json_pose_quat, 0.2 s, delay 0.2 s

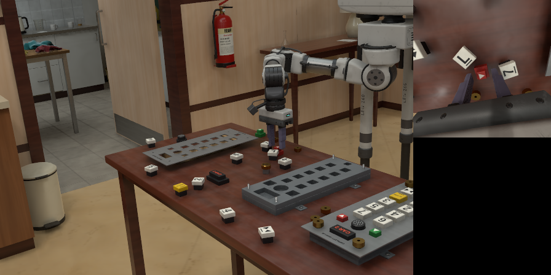R 684 -53 39, -1 0 -100, 6 -100 0, 38. Base. Camera 1734 1159 585, -51 -80 -30, -83 56 -8
{"arm": {"position": [0.684, -0.053, 0.039], "rotation": [0.002, -1.000, -0.029, 0.004], "gripper": 0.038}, "base": [0.000, 0.000, 0.000]}

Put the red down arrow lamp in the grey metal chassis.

{"arm": {"position": [0.683, -0.053, 0.029]}}
